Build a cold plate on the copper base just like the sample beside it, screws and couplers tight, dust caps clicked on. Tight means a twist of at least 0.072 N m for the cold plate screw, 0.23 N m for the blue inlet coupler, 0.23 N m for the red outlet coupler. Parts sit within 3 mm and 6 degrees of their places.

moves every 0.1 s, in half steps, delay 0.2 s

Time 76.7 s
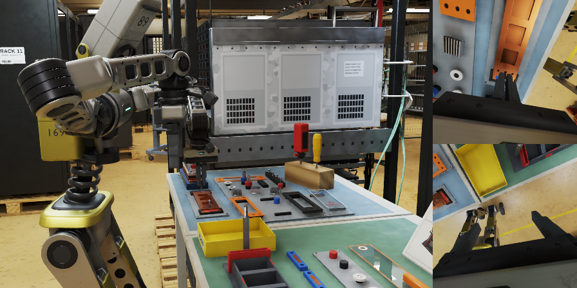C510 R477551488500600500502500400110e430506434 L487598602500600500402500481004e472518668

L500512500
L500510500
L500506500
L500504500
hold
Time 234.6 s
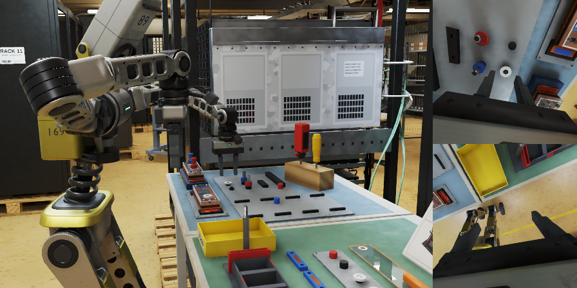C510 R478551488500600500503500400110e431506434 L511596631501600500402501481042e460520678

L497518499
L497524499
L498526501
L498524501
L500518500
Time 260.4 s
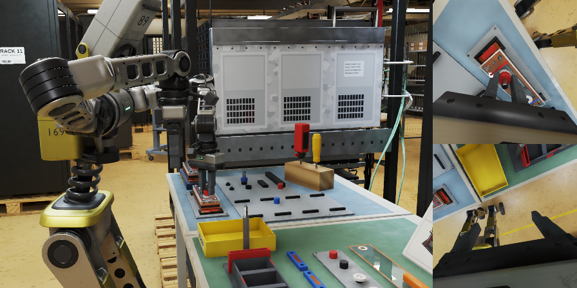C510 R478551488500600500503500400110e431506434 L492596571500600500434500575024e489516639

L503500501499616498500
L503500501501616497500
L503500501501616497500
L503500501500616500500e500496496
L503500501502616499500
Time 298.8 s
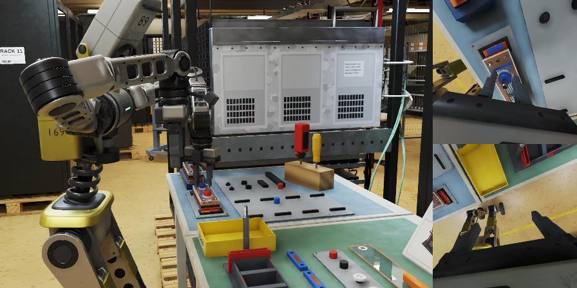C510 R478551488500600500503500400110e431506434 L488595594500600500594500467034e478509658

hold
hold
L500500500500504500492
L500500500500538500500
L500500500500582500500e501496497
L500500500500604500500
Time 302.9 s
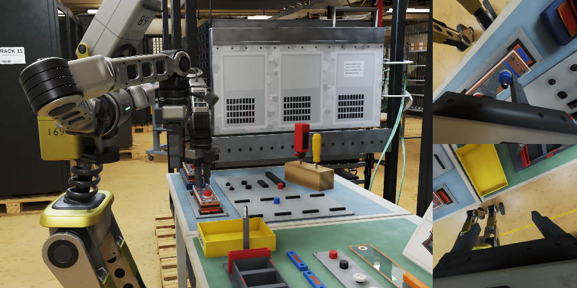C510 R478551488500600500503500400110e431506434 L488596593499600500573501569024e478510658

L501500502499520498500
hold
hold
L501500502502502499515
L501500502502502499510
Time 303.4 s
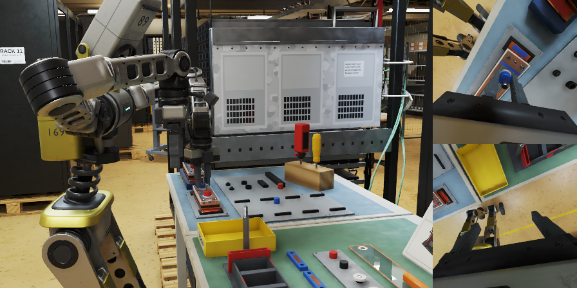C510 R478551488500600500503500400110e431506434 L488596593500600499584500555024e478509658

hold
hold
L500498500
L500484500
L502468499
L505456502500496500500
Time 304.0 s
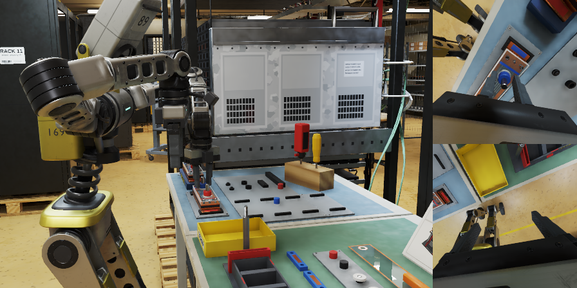C510 R478551488500600500503500400110e431506434 L488596594500600500584500554034e478509658

L513454505500488500500
L533468512500468500500
L555488517501448502500e495492504
L581498526501426502500e501498497
L599500533500408500500e505504496
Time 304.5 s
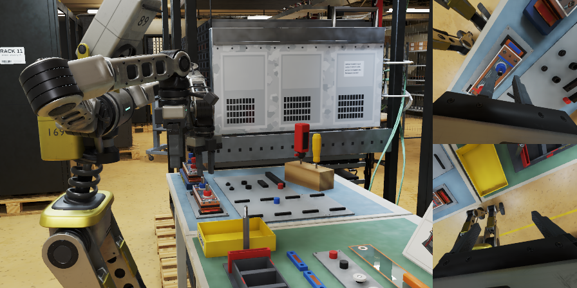C510 R478551488500600500503500400110e431506434 L492586595500600500577500564034e475505660

L608500538500398500500e511510491
L613502540500396500500e518510481
L613502540501394497500e523510473
L615502540501394497500e528514464
L612508539500394500500e534522453
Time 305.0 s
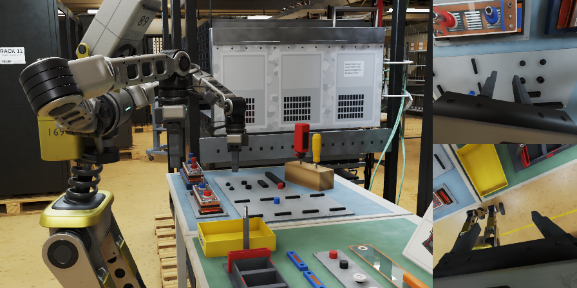C510 R478551488500600500503500400110e431506434 L519585604499600500501500600034e477506657

L610520538500398500500
L597538532501412497500
L576550526501428497500
L554548518501450497500
L533538510501470497500
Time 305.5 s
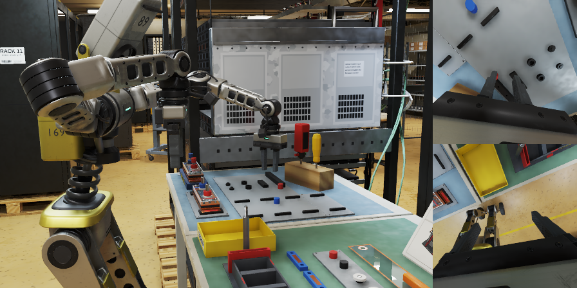C510 R478551488500600500503500400110e431506434 L549590614499600500418499557034e487514644

L514520503502486499500
L504506500
hold
hold
L500510500499502498500
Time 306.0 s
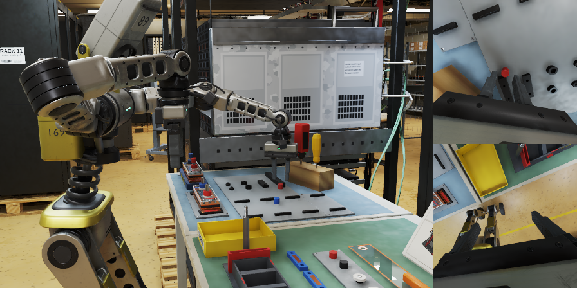C510 R478551488500600500503500400110e431506434 L557598617499600500406499533034e490523636

L500518500
L498524501
L500526500
L499522498
L499516498
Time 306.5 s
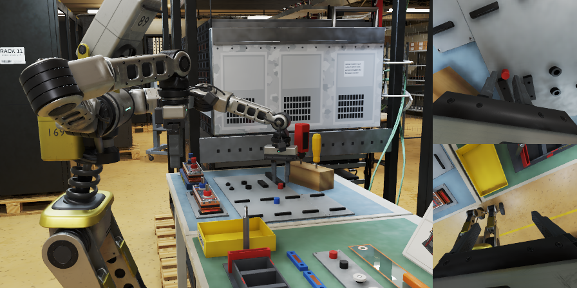C510 R478551488500600500503500400110e431506434 L557602617500600500406500534034e491526636

L500512500
L501506502500500500466
L500502500
hold
hold
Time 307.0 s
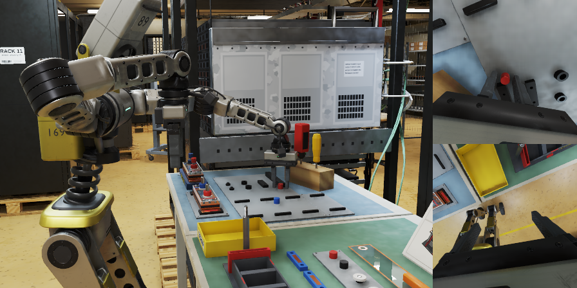C510 R478551488500600500503500400110e431506434 L557605617500600500406500534032e491528636

hold
hold
L500480500
L499458498
L491434493500498500500
L477420486500496500500
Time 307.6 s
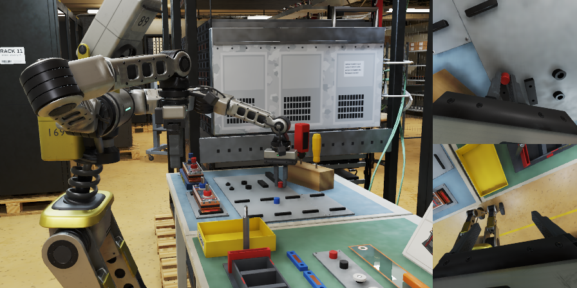C510 R478551488500600500503500400110e431506434 L557602617500600500406500534017e491527636

L456420469500490500500e479424531
L434432454498484501500
L416456441499480503500
L400482430501478502500
L393498424500476500500
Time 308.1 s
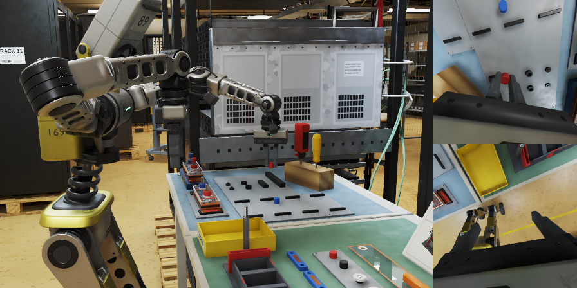C510 R478551488500600500503500400110e431506434 L545583609501600500403501525017e486509644

L392502422498474501500e486456493
L392502422499474503500e490456478
L392500422499474503500e495460467
L395502423499476503500
L402502429498478501500
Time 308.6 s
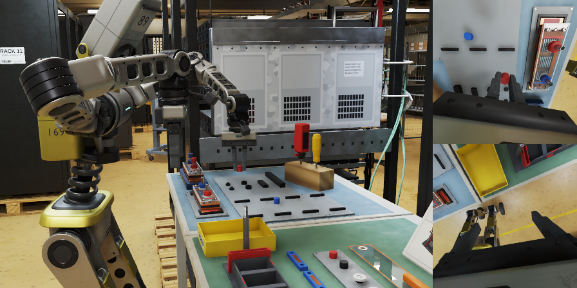C510 R478551488500600500503500400110e431506434 L516582588501600500400501502017e481496644

L418502442498480501500
L436500453500484500500
L459500472
L480500485499496503500
L492500492
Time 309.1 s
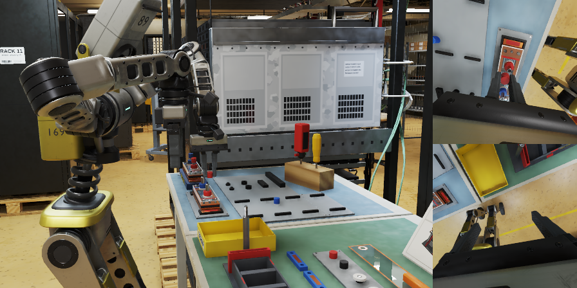C510 R478551488500600500503500400110e431506434 L493582573501600500401501484017e480488632

hold
L500500500
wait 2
L503508501
L504516500501500497500
L504518500
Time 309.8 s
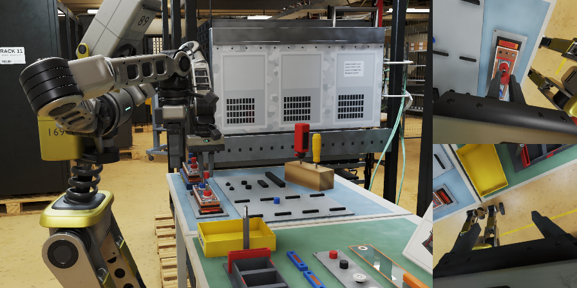C510 R478551488500600500503500400110e431506434 L492582571500600500402500482017e481488631

L500518500e504502489
L500516500e503502492
L500512500e503504497
L500512500e505506496
L500514500e504506494
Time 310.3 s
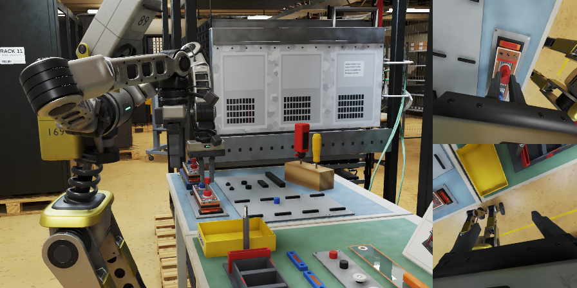C510 R478551488500600500503500400110e431506434 L492587571501600500402501482017e482489629

L500516500e504508494
L500514500e505508496
L501508502e503504497
L501506502
hold
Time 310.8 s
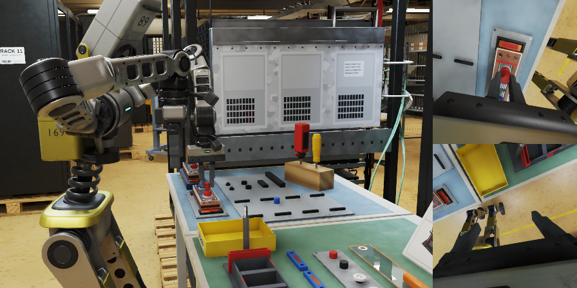C510 R478551488500600500503500400110e431506434 L492590571501600500402501482017e483491627

hold
L500500500
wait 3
L500500500500500500515
L500500500500500500511
hold
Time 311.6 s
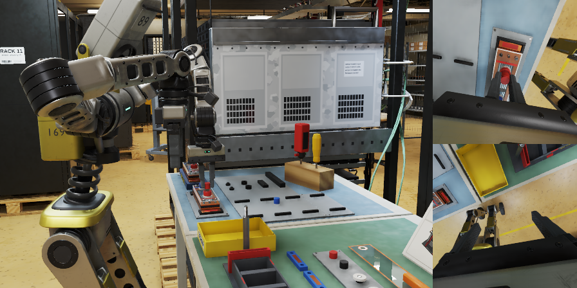C510 R478551488500600500503500400110e431506434 L492590571501600500402501482017e483491627

hold
L500494500
L501482502
L501468502
L502460499
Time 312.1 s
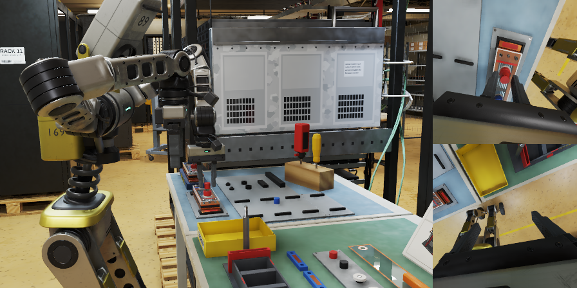C510 R478551488500600500503500400110e431506434 L492589571501600500402501482028e483491627

L513464501
L540480502
L570494505500500500505
L602500508
L624506510e526544489
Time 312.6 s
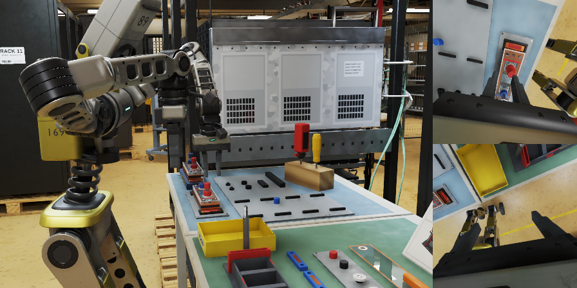C510 R478551488500600500503500400110e431506434 L499582572501600500402501482028e481488631

L633522510500498500500e531556476
L631538511e534568463
L622554510
L608558508e529592455
L579552505e519584463
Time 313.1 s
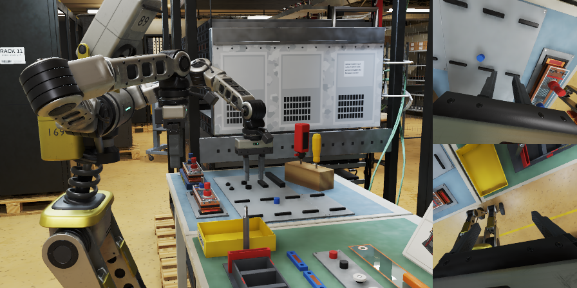C510 R478551488500600500503500400110e431506434 L536589575500600500402500482033e490507624

L548540505
L520520502
hold
hold
hold
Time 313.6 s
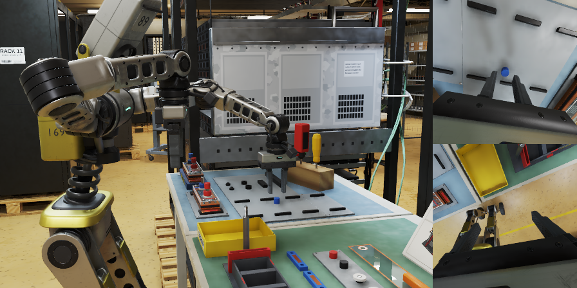C510 R478551488500600500503500400110e431506434 L547597576500600500402500482033e493520618

L502510499
L502518499501500502500
L499526498
L499526498
L500524500
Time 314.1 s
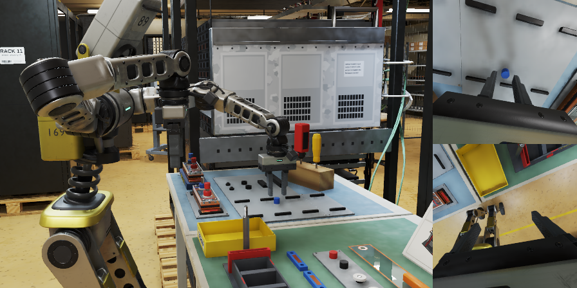C510 R478551488500600500503500400110e431506434 L548600576500600500402500482033e493522617

L502518499
L500512500
L500506500500500500467
hold
hold
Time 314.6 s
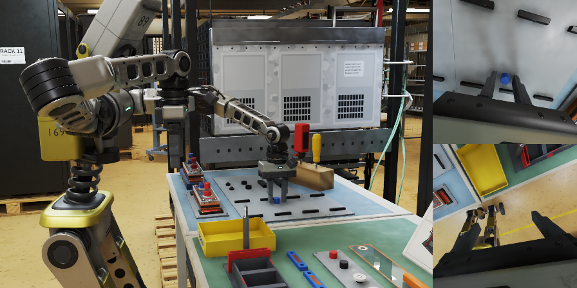C510 R478551488500600500503500400110e431506434 L548605575500600500402500482033e493525616

L500500500
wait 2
L500480500
L498458501
L485434505
L466420508
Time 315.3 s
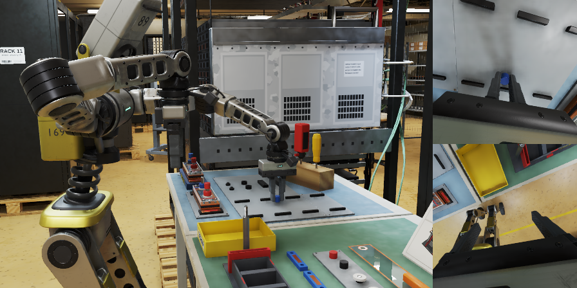C510 R478551488500600500503500400110e431506434 L548602576500600500402500482017e493525616

L440420517
L413432526e471418574
L393456531e463428577
L380480534e460444574
L372496538e458456570
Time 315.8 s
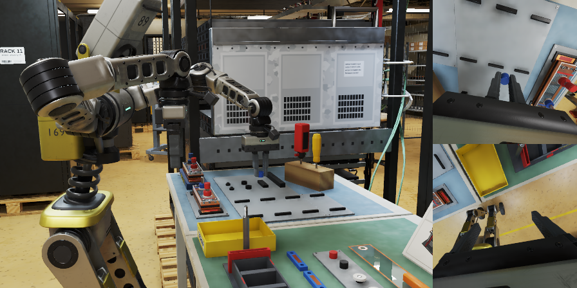C510 R478551488500600500503500400110e431506434 L532583580501600500402501482017e489506630

L371500538e456464565
L378502535e458470553
L389502530e463476544
L418502522e472484532
L450502515
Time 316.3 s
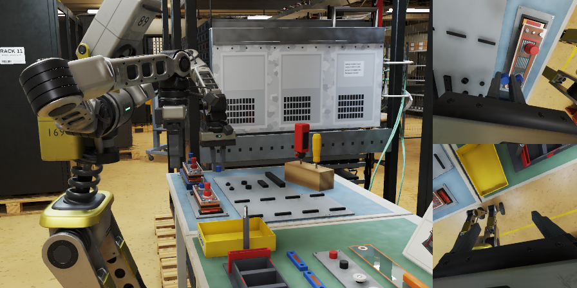C510 R478551488500600500503500400110e431506434 L498582590501600500402501482017e477494649

L475502507
hold
L498500501
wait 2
L501508502
L502518504
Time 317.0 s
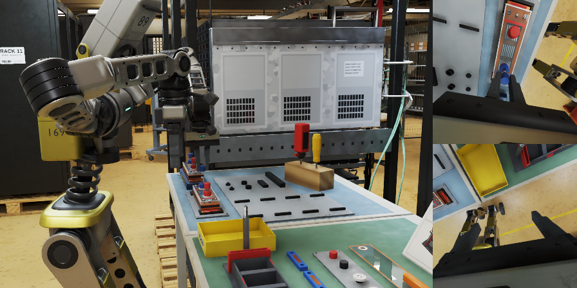C510 R478551488500600500503500400110e431506434 L488582593500600500402500482017e473491653

L502520504
L501520502e509520507
L500516500e508524509
L500512500e506520508
L500512500
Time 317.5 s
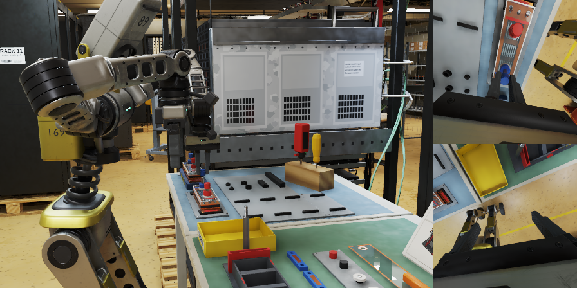C510 R478551488500600500503500400110e431506434 L488586593500600500402500482017e474494654

L500514500
L500516500
L500516500
L500510500
L500506500
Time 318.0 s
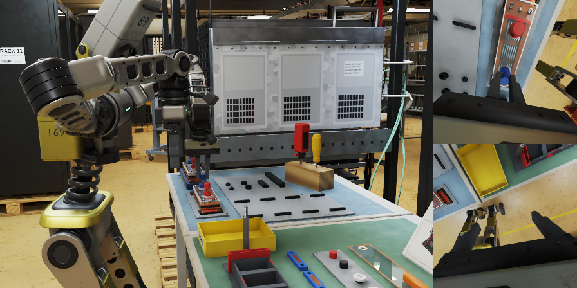C510 R478551488500600500503500400110e431506434 L488589593500600500402500482017e476498654

hold
hold
L500500500
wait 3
L500500500500500500515
L500500500500500500511
hold
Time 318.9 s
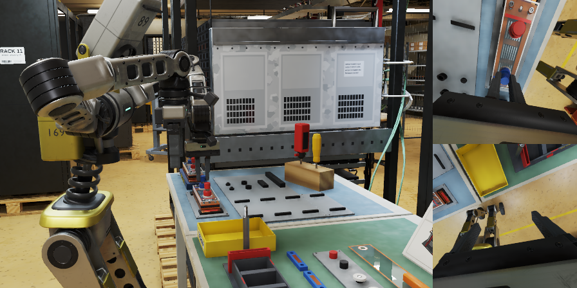C510 R478551488500600500503500400110e431506434 L488590593500600500402500482017e477498654

hold
L500494500
L500478500
L504452509
L510422528
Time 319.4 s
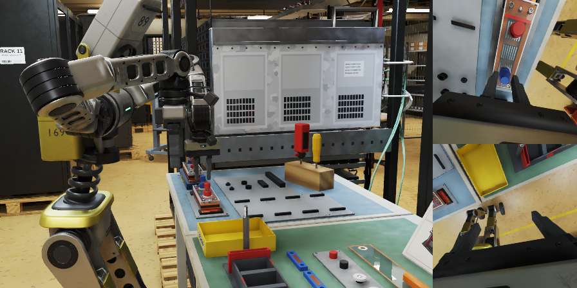C510 R478551488500600500503500400110e431506434 L488589593500600500402500482028e476498654

L516402547500500500531
L521396565
L524406570e432488553
L520434561e449496537
L515464544e469502524
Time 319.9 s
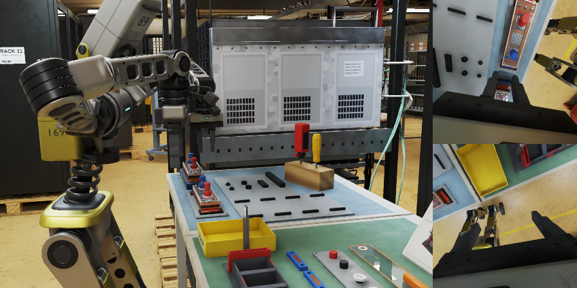C510 R478551488500600500503500400110e431506434 L492566605501600500402500481028e463493666

L507488521
L502498506
L500500500500500500500
hold
hold
hold
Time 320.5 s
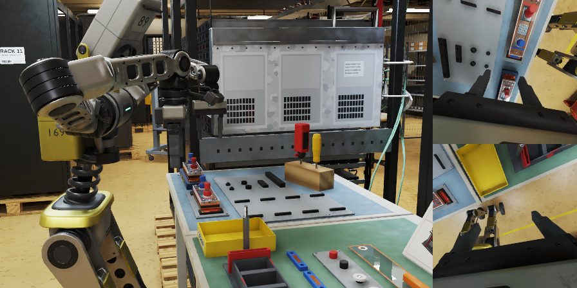C510 R478551488500600500503500400110e431506434 L495558612500600500402500482059e455493672

hold
hold
hold
hold
hold
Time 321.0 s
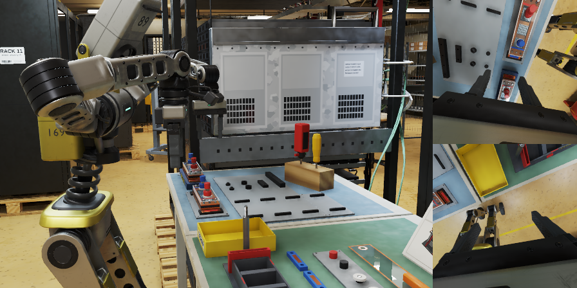C510 R478551488500600500503500400110e431506434 L495558612500600500402500482059e455493672

hold
hold
hold
hold
hold
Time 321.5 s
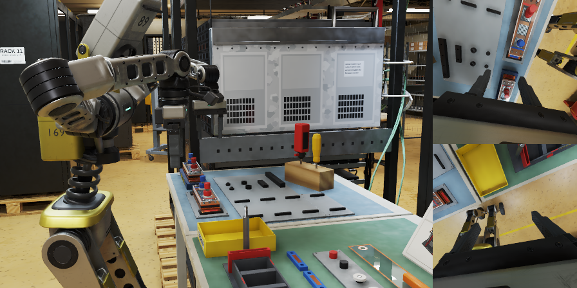C510 R478551488500600500503500400110e431506434 L495558612500600500402500482059e455493672

done
